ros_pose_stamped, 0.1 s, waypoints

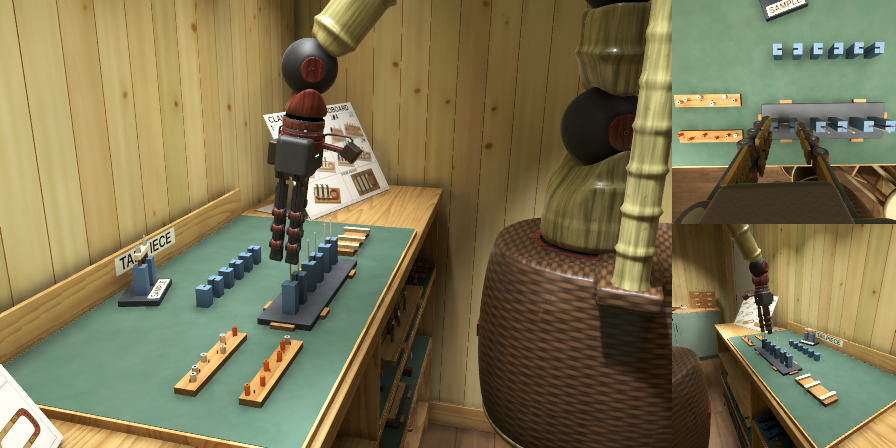R 466 246 136, 13 2 -99, 19 -98 0, 41. Camera 15 1031 444, 41 -87 -29, -90 -43 0
pose: {position: {x: 0.4665, y: 0.2463, z: 0.1359}, orientation: {x: -0.993, y: -0.095, z: -0.066, w: 0.005}}
gripper: {position: 0.0408}

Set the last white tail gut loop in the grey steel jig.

pose: {position: {x: 0.4665, y: 0.2463, z: 0.1239}, orientation: {x: -0.993, y: -0.095, z: -0.066, w: 0.005}}
gripper: {position: 0.0312}
